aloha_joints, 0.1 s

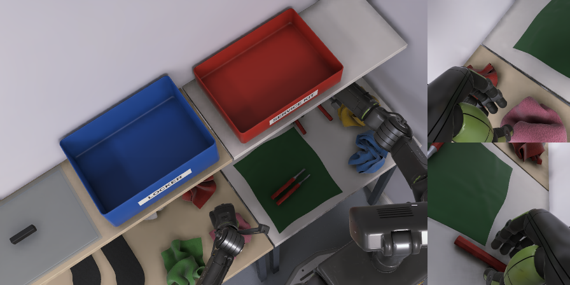R joints 56 19 -38 40 78 -80 -83, 590 -178 26, 1 1 -100, 7 100 1, 27, tips 15 26 124, 21 68 125, 4 68 125, -12 68 121, -27 71 109. L joints 50 71 -69 133 42 -59 49, 395 219 111, 0 0 -100, -94 34 0, 23, tips 15 -28 124, 21 -66 126, 4 -66 125, -12 -66 122, -27 -68 110. Torso joints 428. Base. Camera -57 371 1932, 36 -13 -92, -55 -83 -10
[0.872, 1.234, -1.197, 2.318, 0.737, -1.035, 0.849, 0.24, 0.015, -0.028, 0.124, 0.021, -0.066, 0.126, 0.004, -0.066, 0.125, -0.012, -0.066, 0.122, -0.027, -0.068, 0.110, 0.985, 0.328, -0.662, 0.701, 1.358, -1.402, -1.442, 0.28, 0.015, 0.026, 0.124, 0.021, 0.068, 0.125, 0.004, 0.068, 0.125, -0.012, 0.068, 0.121, -0.027, 0.071, 0.109, 0.428, 0.000, 0.000, 0.000]

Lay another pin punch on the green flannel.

[0.872, 1.234, -1.197, 2.318, 0.737, -1.035, 0.849, 0.25, 0.015, -0.027, 0.124, 0.021, -0.067, 0.126, 0.004, -0.066, 0.125, -0.012, -0.067, 0.122, -0.027, -0.068, 0.110, 0.992, 0.318, -0.667, 0.674, 1.351, -1.396, -1.454, 0.29, 0.015, 0.026, 0.124, 0.021, 0.068, 0.125, 0.004, 0.068, 0.125, -0.012, 0.068, 0.121, -0.027, 0.071, 0.109, 0.428, 0.000, 0.000, 0.000]
